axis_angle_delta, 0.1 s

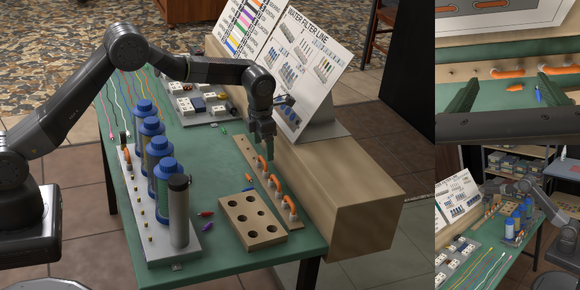R 777 26 99, 14 1 -99, 7 -100 0, 86. Base. Camera 330 -1165 957, 21 80 -56, 97 -23 2

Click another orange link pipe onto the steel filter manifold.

position: 0.1 0.0 -0.9; rotation: -0.11 -0.99 -0.13 0.1
base: 0.0 0.0 0.0
